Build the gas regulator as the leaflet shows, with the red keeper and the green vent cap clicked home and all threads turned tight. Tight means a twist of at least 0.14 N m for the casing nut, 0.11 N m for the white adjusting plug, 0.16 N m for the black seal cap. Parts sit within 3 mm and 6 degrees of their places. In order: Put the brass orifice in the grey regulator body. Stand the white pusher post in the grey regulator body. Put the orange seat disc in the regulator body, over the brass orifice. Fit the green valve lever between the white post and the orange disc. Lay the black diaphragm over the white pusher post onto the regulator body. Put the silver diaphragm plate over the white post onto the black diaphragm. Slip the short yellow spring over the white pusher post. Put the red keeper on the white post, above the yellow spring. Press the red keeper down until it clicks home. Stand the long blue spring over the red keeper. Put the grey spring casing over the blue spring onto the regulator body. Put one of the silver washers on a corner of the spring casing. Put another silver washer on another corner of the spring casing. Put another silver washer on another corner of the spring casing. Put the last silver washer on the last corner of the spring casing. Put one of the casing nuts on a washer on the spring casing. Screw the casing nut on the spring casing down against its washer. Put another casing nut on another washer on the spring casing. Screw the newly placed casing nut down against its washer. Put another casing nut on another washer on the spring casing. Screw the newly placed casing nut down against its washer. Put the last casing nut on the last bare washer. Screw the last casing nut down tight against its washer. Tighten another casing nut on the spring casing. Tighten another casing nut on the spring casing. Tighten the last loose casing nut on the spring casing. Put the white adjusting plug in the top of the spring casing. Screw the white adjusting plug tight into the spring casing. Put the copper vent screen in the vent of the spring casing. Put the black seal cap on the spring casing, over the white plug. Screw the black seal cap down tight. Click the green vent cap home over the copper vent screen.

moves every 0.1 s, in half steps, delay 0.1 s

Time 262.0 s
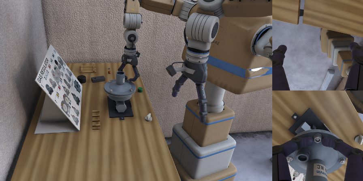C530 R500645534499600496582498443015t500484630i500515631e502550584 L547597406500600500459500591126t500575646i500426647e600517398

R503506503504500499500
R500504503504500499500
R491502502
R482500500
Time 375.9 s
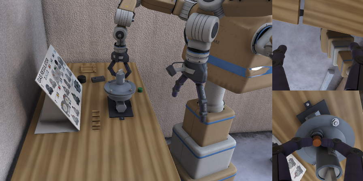C530 R488640531501600500593499465012t500484629i500512630e502546577 L547597406500600500459500591126t500575646i500426647e600517398

R503500500
R501502502
hold
R503500503
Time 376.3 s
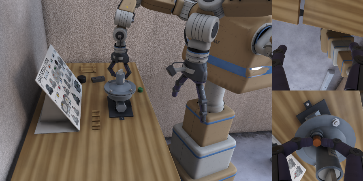C530 R488641531501600500594499465012t500484629i500512630e502547576 L547597406500600500459500591126t500575646i500426647e600517398

R504498502
hold
hold
R501496502t500503499i500494497
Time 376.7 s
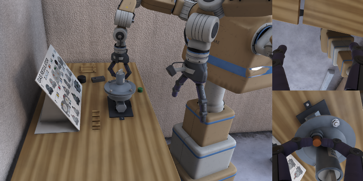C530 R488641531501600500593499464012t500484629i500512630e502547577 L547597406500600500459500591126t500575646i500426647e600517398

R501494502t500501500i500498499
Rt500499500i500501500
R503492500t500497499i500503500
R506476500t500495500i500505500
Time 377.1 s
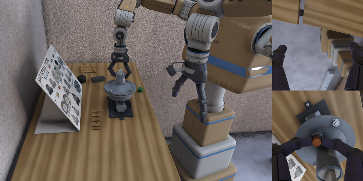C530 R488641531501600500593499465014t500483630i500514631e502546577 L547597406500600500459500591126t500575646i500426647e600517398

R504458505t500484502i500519500
R499436524500506500500t500482507i500524509
R488426547500516500500t500484509i500519509
R461450575500530500500
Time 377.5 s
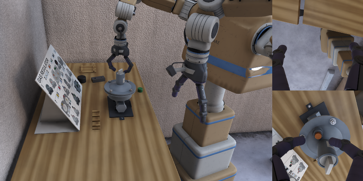C530 R488633532501600500593499463044t500469633i500529633e503542580 L547597406500600500459500591126t500575646i500426647e600517398

R436482591502542499500t500497503e509496548
R424498599502546499500
R419500600501548502500
R422500600501548502500
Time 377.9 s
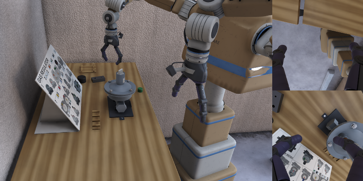C530 R474627553502600500576498435062t500461639i500539640e506540592 L547597406500600500459500591126t500575646i500426647e600517398

R425500597501546502500
R427500593503544503500
R433502585503542503500
R456514556503528503500
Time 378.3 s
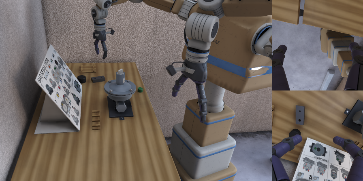C530 R457628574502600499550498413062t500461639i500539640e505543595 L547597406500600500459500591126t500575646i500426647e600517398

R479524528503514503500
R495518510
R501504502
hold
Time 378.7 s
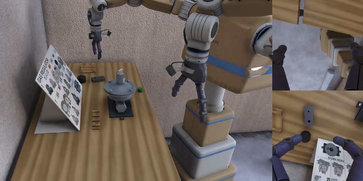C530 R452632580501600500541500409062t500461639i500539640e504548592 L547597406500600500459500591126t500575646i500426647e600517398

hold
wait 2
R506498498
R507498496
hold
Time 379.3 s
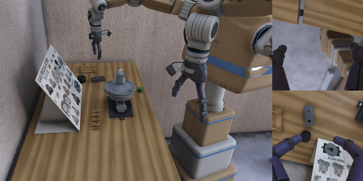C530 R452632580500600500541500409062t500461639i500539640e504548592 L547597406500600500459500591126t500575646i500426647e600517398

hold
R504496499
hold
B499497502
B497489509
B494477519
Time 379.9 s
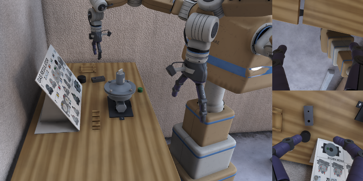C530 R452632579500600500541500409062t500461639i500539640e503548592 L547597406500600500459500591126t500575646i500426647e601517398

B491466527
B489457534
B487450540
B486447542
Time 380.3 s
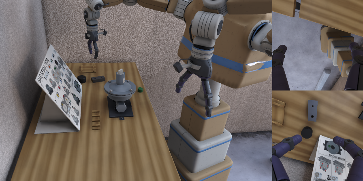C530 R445631581500600500548500412062t500461639i500539640e495548598 L553597416500600500452500588126t500575646i500426647e607517412

B486446543
B488450540
B489456535
B491465528
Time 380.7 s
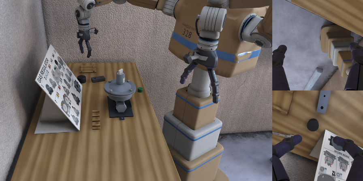C530 R433632584500600500559500419062t500461639i500539640e481548606 L561597433500600500441500581126t500575646i500426647e615517435

B493475520
B496488510
hold
hold
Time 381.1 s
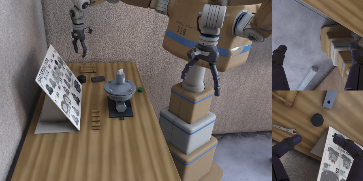C530 R427632584501600500564500423062t500461639i500539640e474548609 L564597442500600500436500577126t500575646i500426647e618517447

hold
hold
hold
hold
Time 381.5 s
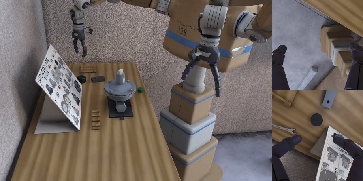C530 R428632584500600500564500423062t500461639i500539640e474548609 L564597441500600500436500577126t500575646i500426647e618517447

hold
R504514499
R504538499500498500500
R503570500500488500500
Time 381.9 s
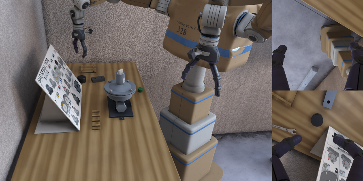C530 R428633584500600500564500423062t500461639i500539640e474548609 L564597441500600500437500577126t500575646i500426647e618517447

R501594502500478500500
R501604502498472501500e496578477
R503606503498468501500e502582472
R504582502500476503500e506564474
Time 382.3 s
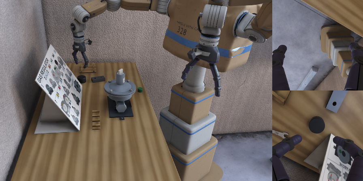C530 R427652584501600500574499433062t500461639i500539640e473561606 L564597441500600500436500577126t500575646i500426647e618517447

R504548502500488503500
R504522502
R506504500500498500500
hold
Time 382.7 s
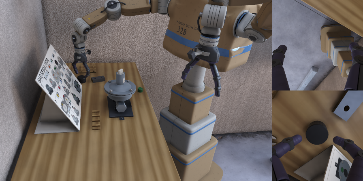C530 R427666584501600500581500442062t500461639i500539640e474570602 L564597441500600500437500577126t500575646i500426647e618517447

hold
hold
R504496502
R504504502498500501500
R503522503498502501500
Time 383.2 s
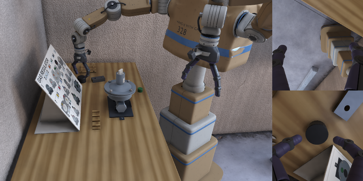C530 R427666584501600500582500442062t500461639i500539640e474570602 L564597441500600500436500577126t500575646i500426647e618517447

R504532505500502503500
R504534502
R504526502
R506512500
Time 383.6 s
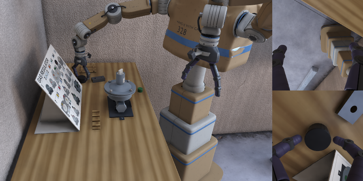C530 R427672584500600500581500442062t500461639i500539640e475576600 L564597441500600500436500577126t500575646i500426647e618517447

hold
hold
hold
hold
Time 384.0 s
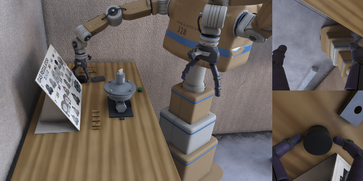C530 R427674584499600500581500442062t500461639i500539640e476578599 L564597441500600500436500577126t500575646i500426647e618517447

hold
R505494503
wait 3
Rt500506495i500488491
Rt500511493i500496499
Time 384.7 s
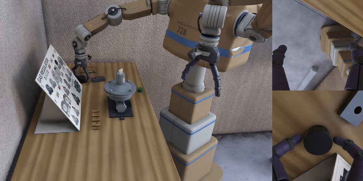C530 R427674584499600500581500442062t500461639i500539640e475577600 L564597441500600500437500577126t500575646i500426647e618517447

Rt500506499i500493499
Rt500498501i500502500
Rt500497504i500493496
Rt500505500i500488494
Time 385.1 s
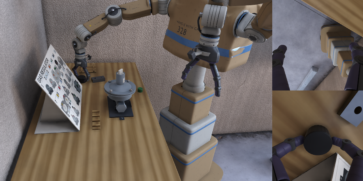C530 R427674584499600500581500442049t500467636i500532637e475577600 L564597441500600500437500577126t500575646i500426647e618517447

Rt500511497i500484492
Rt500511496i500487494
Rt500513492i500484491
Rt500514488
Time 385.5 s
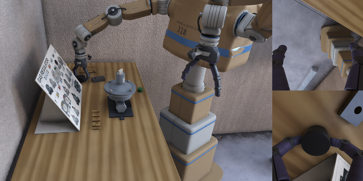C530 R427674584499600500581500442045t500466637i500527632e475577600 L564597441500600500437500577126t500575646i500426647e618517447

Ri500485493
Rt500512492
hold
R506484500
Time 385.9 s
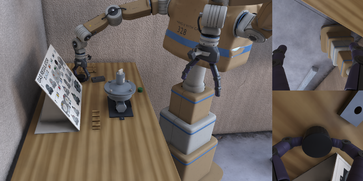C530 R427674584499600500581500442044t500468631i500529631e475577600 L564597441500600500437500577126t500575646i500426647e618517447

R504466502
R510442494500488500500
R523418481500466500500
R537414469500444500500
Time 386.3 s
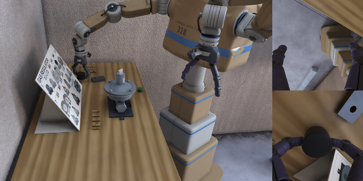C530 R427668584499600500583501444045t500467631i500529631e474572603 L564597441500600500436500577126t500575646i500426647e618517447

R549434459502428499500
R554452452502422499500t500511496i500483493
R554454446500416497500
R554456449500416497500
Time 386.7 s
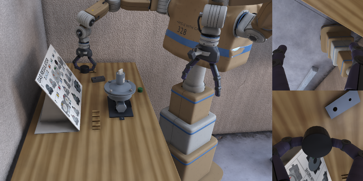C530 R436654575499600500600501491045t500467631i500529631e473558609 L564597441500600500436500577126t500575646i500426647e618517447

R554456449500416500500
R554456452500418500500
R554454449500416497500
R552456450500420497500
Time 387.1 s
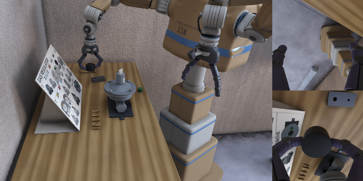C530 R445646565499600499589501545044t500467631i500528630e474550606 L564597441500600500437500577126t500575646i500426647e618517447

R554456449499418498500
R554456449500416500500
R552456450500416500500
R554456449499416498500
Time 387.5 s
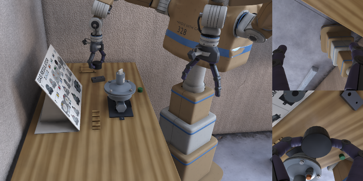C530 R458636553500600500540500592044t500467631i500528630e476542599 L564597441500600500436500577126t500575646i500426647e618517447

R554456449499418498500
R551456452500418500500
R551456452500418500500
R552456450502418499500
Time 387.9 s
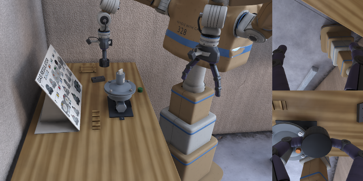C530 R469627541500600500477500597044t500467631i500528630e481534591 L564597441500600500437500577126t500575646i500426647e618517447

R552456450502416499500
R552456450499416498500
R551458452499418498500
R549468453499422498500
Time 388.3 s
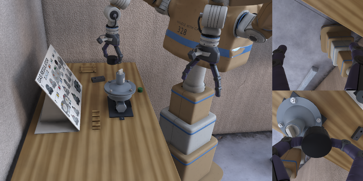C530 R480618530501600501425500566044t500467631i500528630e488527581 L564597441500600500437500577126t500575646i500426647e618517447

R548490457500426500500t500511497i500483492
R535512470500444500500
R517530486499472498500
R503532500
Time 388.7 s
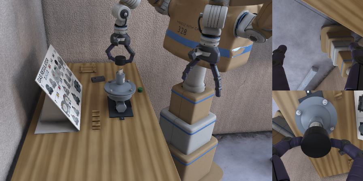C530 R489615521500600501402500519044t500466631i500527630e496524573 L564597441500600500437500577126t500575646i500426647e618517447

hold
R501502504
hold
hold
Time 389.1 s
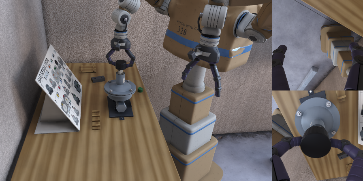C530 R489620520501600501401501515044t500466632i500527629e495526572 L564597441500600500437500577126t500575646i500426647e618517447

hold
hold
R497498505
R495498507
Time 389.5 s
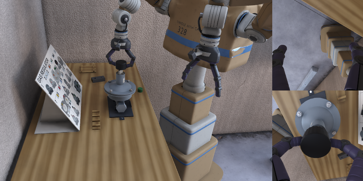C530 R489620520501600501401501516044t500466632i500527629e495526572 L564597441500600500436500577126t500575646i500426647e618517447

R498498504
hold
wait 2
R501500504
R501506504
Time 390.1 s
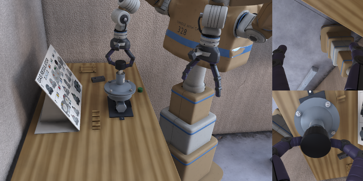C530 R489620520501600501401501516044t500466632i500527629e495526572 L564597441500600500437500577126t500575646i500426647e618517447

R501508504500500503500
R501508504
R504508505
R503510503
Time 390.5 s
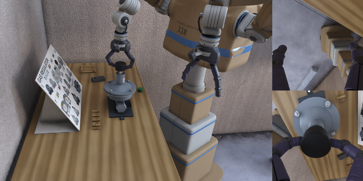C530 R489622521500600501401500516044t500466632i500527629e494527571 L564597441500600500436500577126t500575646i500426647e618517447

R501510502
R501508504
R501508504
R501508504
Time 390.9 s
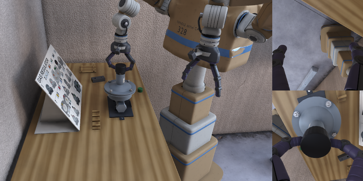C530 R489625521500600501401500516044t500466632i500527629e494529571 L564597441500600500437500577126t500575646i500426647e618517447

R500508503
R500510503
R503510503
R503506503
